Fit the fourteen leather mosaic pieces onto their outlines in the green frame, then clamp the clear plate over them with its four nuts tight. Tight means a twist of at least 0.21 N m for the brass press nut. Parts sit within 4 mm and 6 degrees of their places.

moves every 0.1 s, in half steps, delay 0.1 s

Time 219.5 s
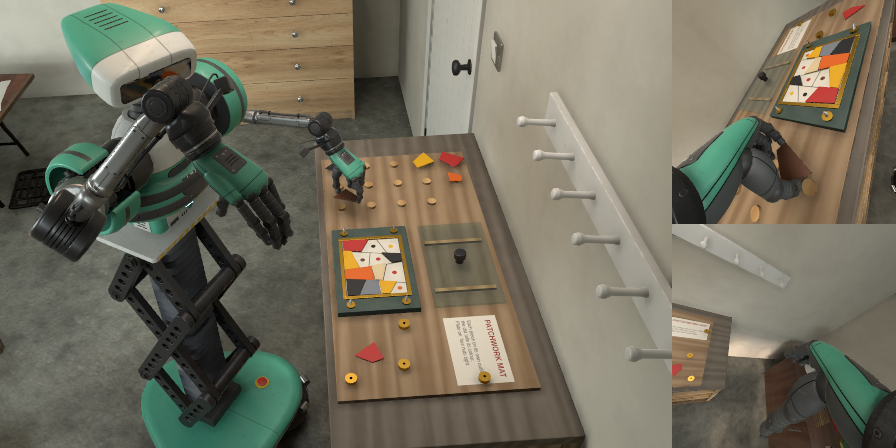C542 R460673445499600500588501453096t515488623i521606624m504606625r487607622l472604602e381685460 L497810621500600501431499572037t515490624i515418625m506457571r490459564l479461557e404765676

L521500369498564501500
L523500370497564499500
L526500371497564499500e633506471
L527502375498564501500e627516445
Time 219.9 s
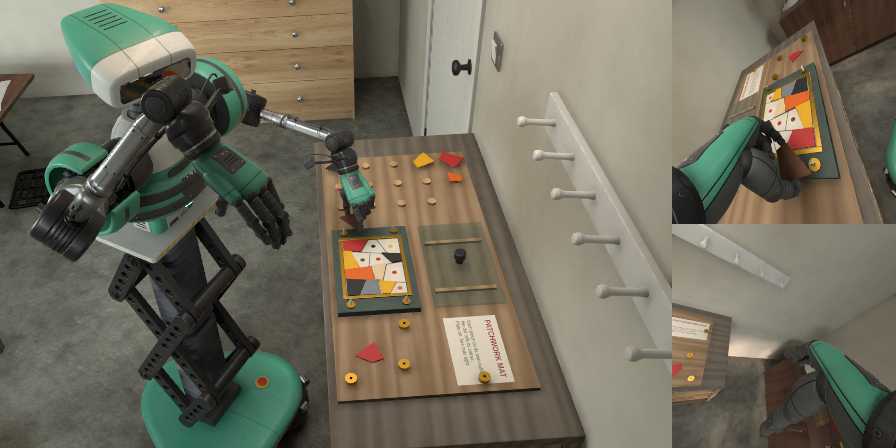C542 R461673445499600500588501453096t515488623i521606624m504606625r487607622l472604602e381685460 L501811594500600501470499595037t515490624i515418625m506457571r490459564l479461557e430764674

L526506386498558501500e607524429
L520512404497548499500
L511524437497530499500
L506528472
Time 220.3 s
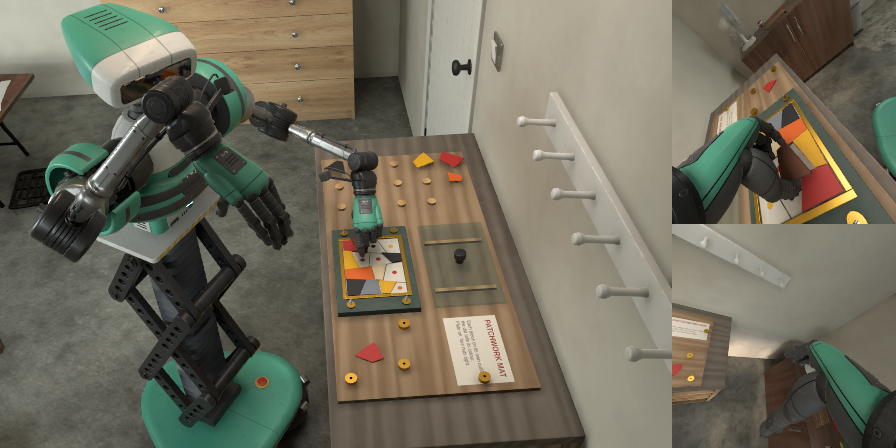C542 R461673445499600500588501453096t515488623i521606624m504606625r487607622l472604602e381685460 L504814577500600501499499600037t515490624i515418625m506457571r490459564l479461557e447769660

L501526493498504501500
L500518500
hold
hold
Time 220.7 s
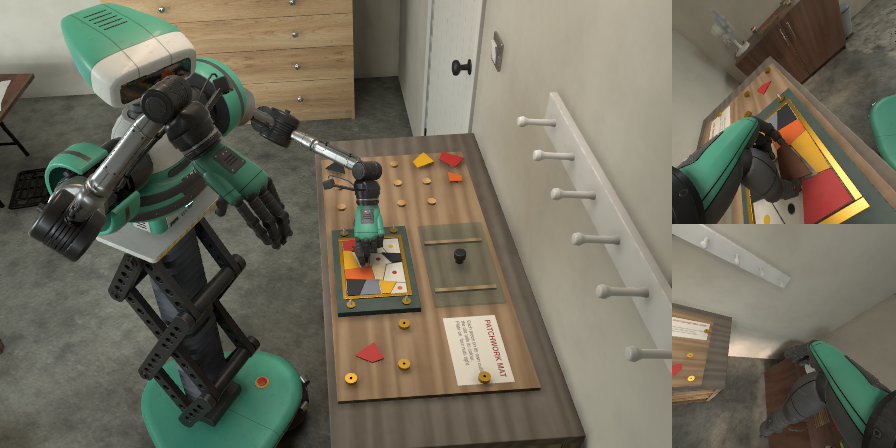C542 R460673445499600500588501453096t515488623i521606624m504606625r487607622l472604602e381685460 L505817577500600500500500600037t515490624i515418625m506457571r490459564l479461557e447770659

hold
hold
hold
hold
L500502500500496500500
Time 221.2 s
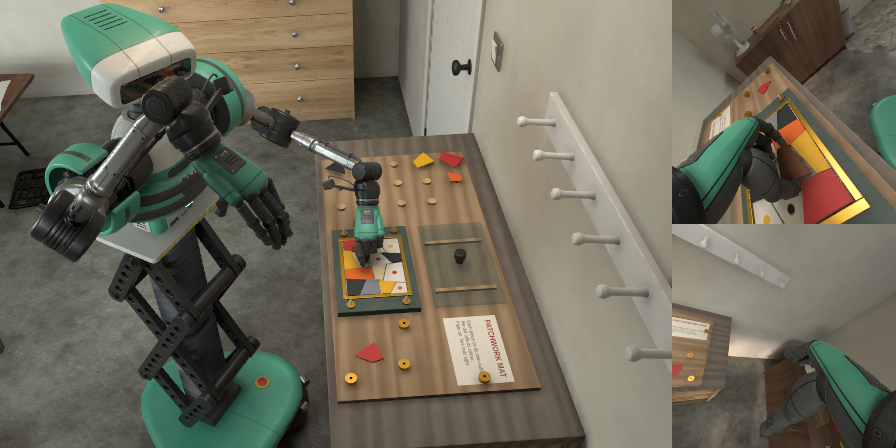C542 R460673445499600500588501453096t515488623i521606624m504606625r487607622l472604602e381685460 L505817577500600500500500600037t515490624i515418625m506457571r490459564l479461557e447770659

L500506500
L500506500499496498500
L500506500499496498500
hold
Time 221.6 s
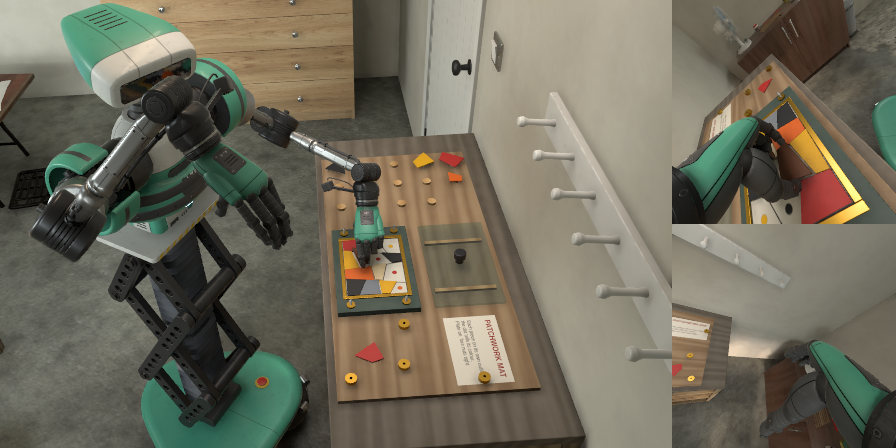C542 R461673445499600500588501453096t515488623i521606624m504606625r487607622l472604602e381685460 L505819577501600500496500600037t515490624i515418625m506457571r490459564l479461557e446771659

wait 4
Lt499499500i500501500
Lt501500500i500501500
Lt500501500i500499500
Lt500502500i500498500
Lt500502500i500498500
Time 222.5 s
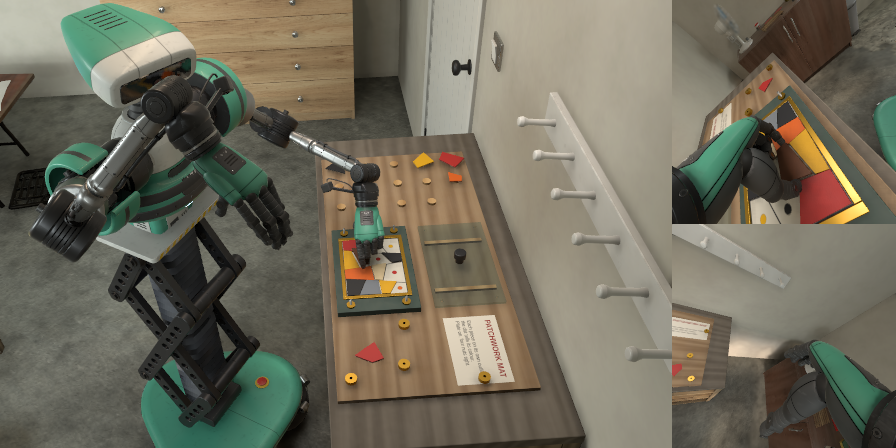C542 R461673445499600500588501453096t515488623i521606624m504606625r487607622l472604602e381685460 L505819577501600500496500600039t515491624i515417625m506457571r490459564l479461557e446771659

Li500498500
Lm500500501r500500501l500500501
Lt500499500m500500502r500500502l500500502
Lt500499500m500500502
Lm500500502
hold
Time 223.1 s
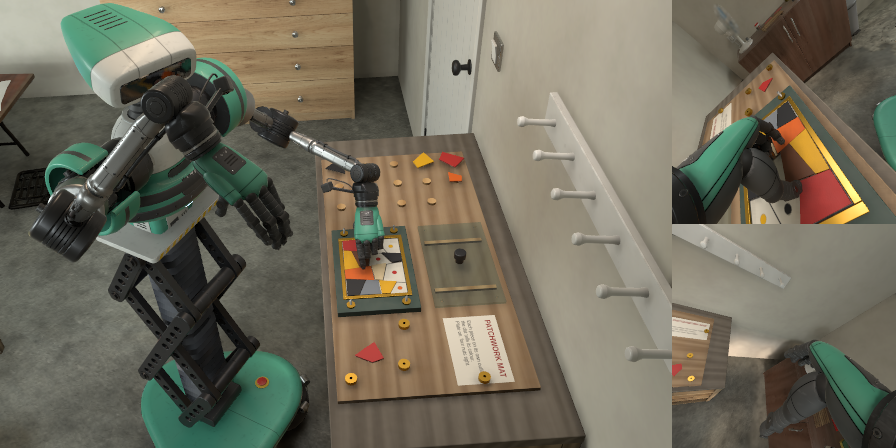C542 R461673445499600500588501453096t515488623i521606624m504606625r487607622l472604602e381685460 L505819577501600500496500600040t515491624i515415625m506457574r490459566l478461559e446771659

hold
L498492501
L498486501
L500476500
L500470500
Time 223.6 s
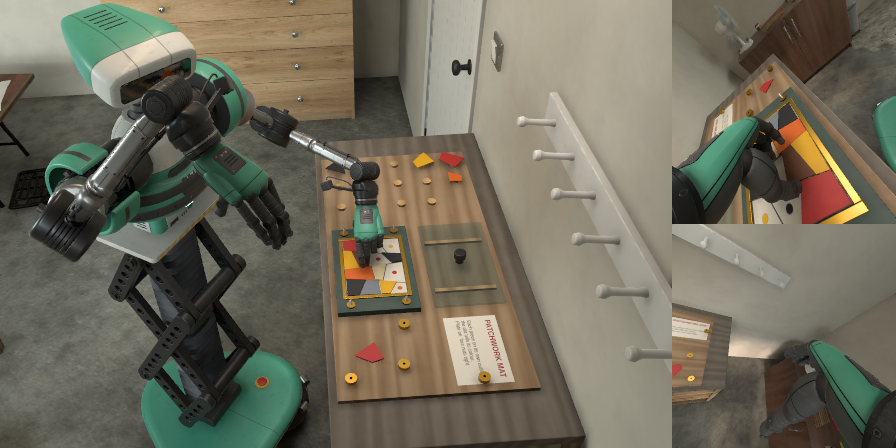C542 R460673445499600500588501453096t515488623i521606624m504606625r487607622l472604602e381685460 L504815577501600500497500600040t515491624i515415625m506457574r490459566l478461559e446770660

L502468499
L502472499
L500480500501500502500
L500486500
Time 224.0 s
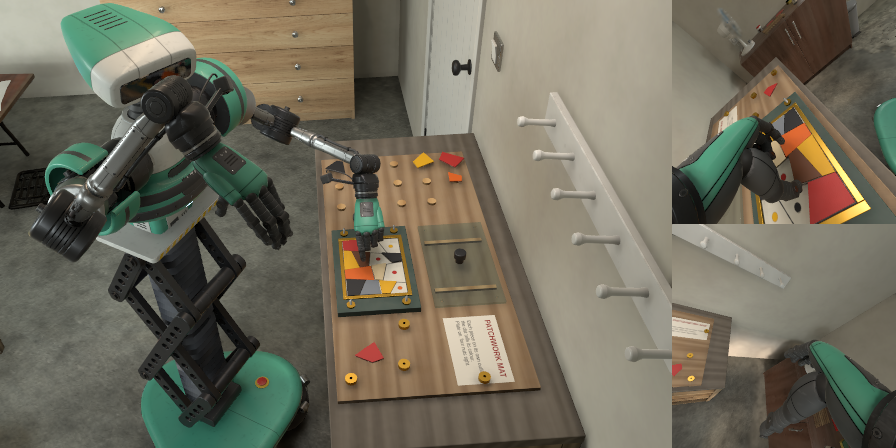C542 R461673445499600500588501453096t515488623i521606624m504606625r487607622l472604602e381685460 L505810577500600500496500600040t515491624i515415625m506457574r490459566l478461559e448769660

hold
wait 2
Lt500501500i500498500m500500501
Lt499505501i502493501m500499512
Lt499512501i505487501m499485535
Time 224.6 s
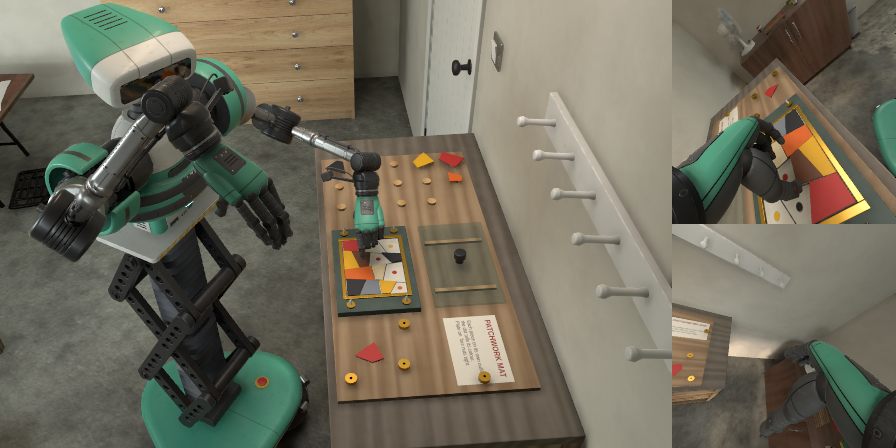C542 R461673445499600500588501453096t515488623i521606624m504606625r487607622l472604602e381685460 L505810577500600500496500600041t515492624i515414625m506457575r490459566l478461559e448768660

Lt500517499i506483499m499463546
Lt500515498i506489499m501443535
Li504493498m501454515
Lm501473502
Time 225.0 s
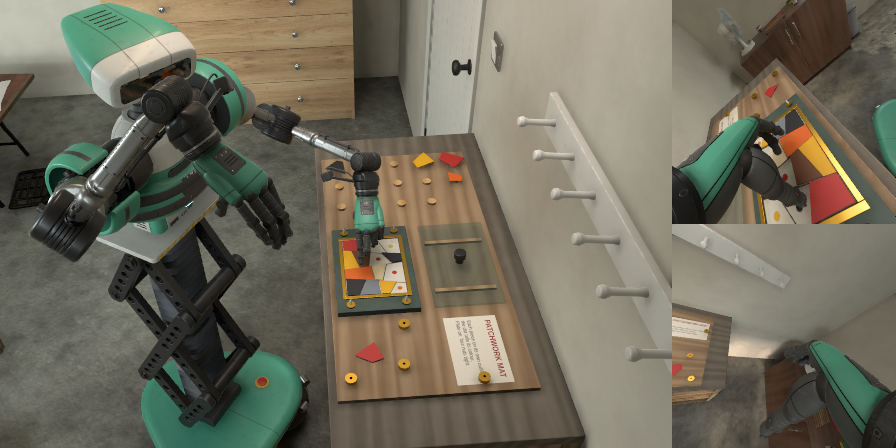C542 R461673445499600500588501453096t515488623i521606624m504606625r487607622l472604602e381685460 L505810577500600500496500600096t515511623i523396625m506404626r490459566l478461559e448768660

hold
hold
L497498508t500491501i501504500m500504499
L495498519t500486501i501509500m500511499
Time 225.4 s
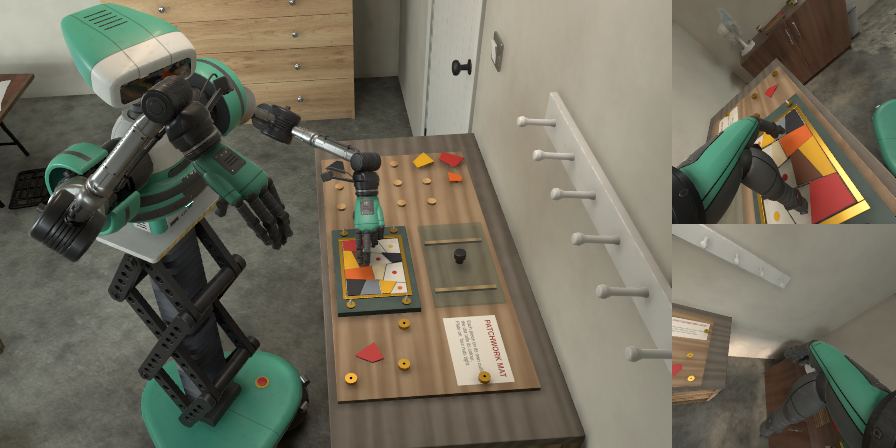C542 R461673445499600500588501453096t515488623i521606624m504606625r487607622l472604602e381685460 L505810577500600500497500600096t515512623i523397625m506395626r490459566l478461559e448768661

L493500535500504500500t500485501i500509500m500512500
L491500553500508500500t500487500i500506498m500513500
L484500579498510501500t500494500i500508499m500512500
L482498604498514501500t500494500i500504500m500505500
